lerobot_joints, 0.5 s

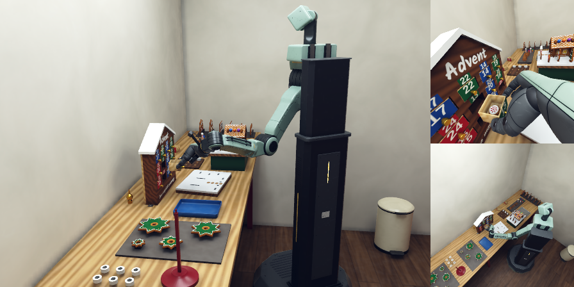R joints -110 37 74 -58 -100 131, 52 692 1020, 27 67 -70, 93 -37 0, 33, tips 19 20 148, 20 92 150, 8 54 75, -13 52 67. Torso joints 664. Base. Camera -1640 1094 1611, 91 -31 -28, -33 -94 -2
{"j1.pos": -110.1, "j2.pos": 37.3, "j3.pos": 73.8, "j4.pos": -57.6, "j5.pos": -100.2, "j6.pos": 131.2, "grip.pos": 29, "thumb_x.pos": 19.3, "thumb_y.pos": 20.5, "thumb_z.pos": 148.3, "index_x.pos": 20.1, "index_y.pos": 91.6, "index_z.pos": 149.7, "middle_x.pos": 8.1, "middle_y.pos": 54.1, "middle_z.pos": 75.3, "ring_x.pos": -13.5, "ring_y.pos": 51.6, "ring_z.pos": 67.5, "t1.pos": 664.5, "forward.pos": 0.0, "left.pos": 0.0, "turn_left.pos": 0.0}

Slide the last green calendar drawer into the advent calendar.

{"j1.pos": -109.5, "j2.pos": 38.1, "j3.pos": 72.4, "j4.pos": -57.3, "j5.pos": -99.5, "j6.pos": 131.5, "grip.pos": 16, "thumb_x.pos": 21.7, "thumb_y.pos": 39.5, "thumb_z.pos": 145.3, "index_x.pos": 21.6, "index_y.pos": 72.9, "index_z.pos": 146.5, "middle_x.pos": 8.1, "middle_y.pos": 54.1, "middle_z.pos": 75.2, "ring_x.pos": -13.4, "ring_y.pos": 51.7, "ring_z.pos": 67.5, "t1.pos": 664.4, "forward.pos": 0.0, "left.pos": 0.0, "turn_left.pos": 0.0}
